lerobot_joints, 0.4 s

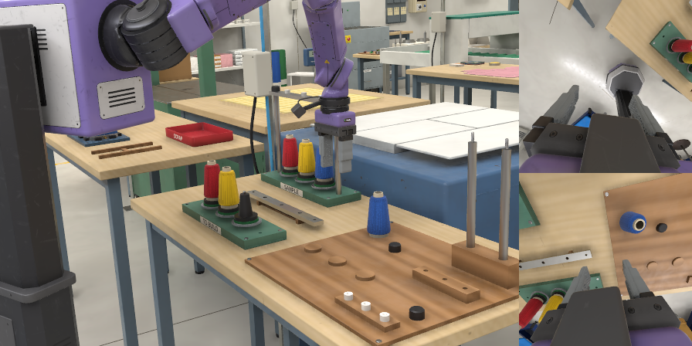R joints 125 34 16 94 -38 -51 61, 516 -329 161, -1 0 -100, -42 -91 0, 61. L joints 170 87 25 131 -34 -124 86, 360 330 364, 0 0 -100, 0 -100 0, 94. Torso joints 838. Base. Camera -784 -1088 534, 77 58 -25, 59 -81 -6
{"right_j1.pos": 124.8, "right_j2.pos": 34.3, "right_j3.pos": 16.0, "right_j4.pos": 93.9, "right_j5.pos": -37.8, "right_j6.pos": -50.6, "right_j7.pos": 60.7, "right_grip.pos": 65, "left_j1.pos": 170.4, "left_j2.pos": 86.8, "left_j3.pos": 25.4, "left_j4.pos": 131.3, "left_j5.pos": -34.0, "left_j6.pos": -123.7, "left_j7.pos": 86.4, "left_grip.pos": 100, "t1.pos": 837.8, "forward.pos": 0.0, "left.pos": 0.0, "turn_left.pos": 0.0}

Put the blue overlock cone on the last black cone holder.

{"right_j1.pos": 115.4, "right_j2.pos": 42.2, "right_j3.pos": 18.0, "right_j4.pos": 79.0, "right_j5.pos": -36.0, "right_j6.pos": -54.1, "right_j7.pos": 47.1, "right_grip.pos": 65, "left_j1.pos": 170.3, "left_j2.pos": 87.0, "left_j3.pos": 25.4, "left_j4.pos": 131.4, "left_j5.pos": -34.2, "left_j6.pos": -123.8, "left_j7.pos": 86.5, "left_grip.pos": 100, "t1.pos": 838.9, "forward.pos": -0.2, "left.pos": 0.0, "turn_left.pos": 0.0}
